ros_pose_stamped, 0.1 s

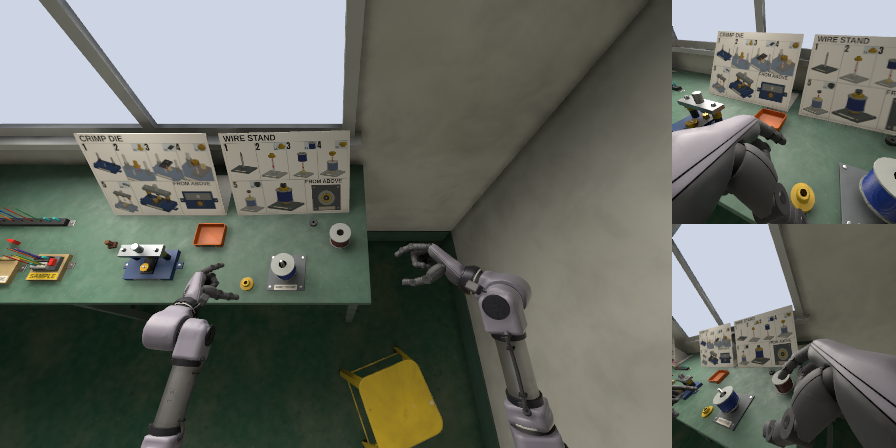R 441 -172 232, -7 82 -57, 100 9 0, 36, tips 15 11 124, 24 82 126, 5 44 74, -11 40 66, -27 38 59. L 441 326 99, 32 -49 -81, -79 -61 6, 69, tips 15 11 123, 26 -103 125, 5 -43 74, -11 -40 67, -27 -37 60. Base. Head 0 62. Camera 224 0 872, 47 0 -88, 0 -100 0
right_pose: {position: {x: 0.4405, y: -0.1720, z: 0.2316}, orientation: {x: -0.599, y: -0.654, z: -0.312, w: 0.341}}
right_gripper: {position: 0.0361}
right_thumb: {thumb_x: 0.0148, thumb_y: 0.0115, thumb_z: 0.1243}
right_index: {index_x: 0.0236, index_y: 0.0816, index_z: 0.1259}
right_middle: {middle_x: 0.0050, middle_y: 0.0436, middle_z: 0.0744}
right_ring: {ring_x: -0.0113, ring_y: 0.0402, ring_z: 0.0662}
right_little: {little_x: -0.0270, little_y: 0.0375, little_z: 0.0594}
left_pose: {position: {x: 0.4407, y: 0.3255, z: 0.0992}, orientation: {x: 0.857, y: -0.413, z: 0.263, w: 0.162}}
left_gripper: {position: 0.0689}
left_thumb: {thumb_x: 0.0149, thumb_y: 0.0108, thumb_z: 0.1232}
left_index: {index_x: 0.0257, index_y: -0.1030, index_z: 0.1251}
left_middle: {middle_x: 0.0050, middle_y: -0.0433, middle_z: 0.0742}
left_ring: {ring_x: -0.0113, ring_y: -0.0401, ring_z: 0.0665}
left_little: {little_x: -0.0270, little_y: -0.0374, little_z: 0.0601}
base: {forward: 0.0000, left: 0.0000, turn_left: 0.000}
head: {pan: 0.001, tilt: 1.082}

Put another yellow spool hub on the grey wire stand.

right_pose: {position: {x: 0.4404, y: -0.1720, z: 0.2314}, orientation: {x: -0.599, y: -0.654, z: -0.312, w: 0.341}}
right_gripper: {position: 0.0363}
right_thumb: {thumb_x: 0.0147, thumb_y: 0.0113, thumb_z: 0.1243}
right_index: {index_x: 0.0237, index_y: 0.0817, index_z: 0.1259}
right_middle: {middle_x: 0.0050, middle_y: 0.0435, middle_z: 0.0752}
right_little: {little_x: -0.0270, little_y: 0.0375, little_z: 0.0588}
left_pose: {position: {x: 0.4427, y: 0.3225, z: 0.0892}, orientation: {x: 0.857, y: -0.413, z: 0.263, w: 0.162}}
left_gripper: {position: 0.0513}
left_thumb: {thumb_x: 0.0149, thumb_y: -0.0032, thumb_z: 0.1242}
left_index: {index_x: 0.0247, index_y: -0.0910, index_z: 0.1251}
left_middle: {middle_x: 0.0050, middle_y: -0.0427, middle_z: 0.0745}
left_ring: {ring_x: -0.0113, ring_y: -0.0394, ring_z: 0.0660}
left_little: {little_x: -0.0271, little_y: -0.0367, little_z: 0.0595}
